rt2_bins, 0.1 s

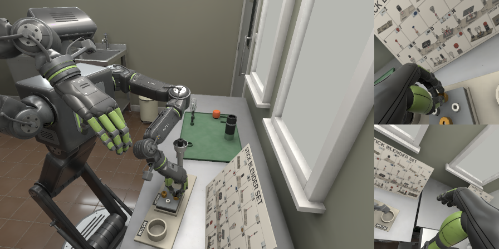R 391 -245 443, 0 0 -100, 100 0 0, 96, tips 15 -12 123, 21 106 124, 4 106 125, -13 107 122, -28 104 102. L 463 -24 74, 0 0 -100, -91 -41 0, 1, tips 16 -39 124, 24 -56 125, 6 -53 124, -9 -40 66, -21 -39 60. Base. Camera 709 -552 721, -32 80 -51, 92 39 3

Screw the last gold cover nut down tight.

0 128 128 128 128 128 128 0 128 128 128 128 128 128 128 128 128 128 128 128 128 128 128 128 128 128 128 129 94 240 128 128 128 128 128 128 128 128 128 128 128 128 128 128 128 128 128 128
